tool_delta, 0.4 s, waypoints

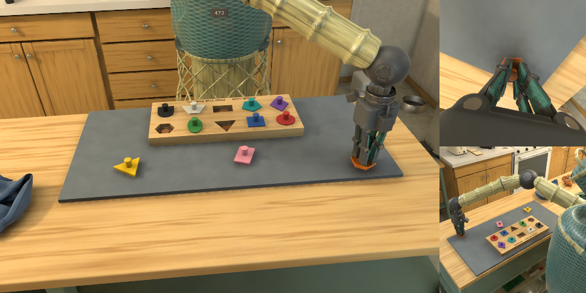R 344 589 749, -1 100 -1, 97 1 25, 14. Base. Camera 645, -1 60 80, 100 2 0

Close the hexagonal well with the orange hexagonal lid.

R577368439499500482495 B500500500
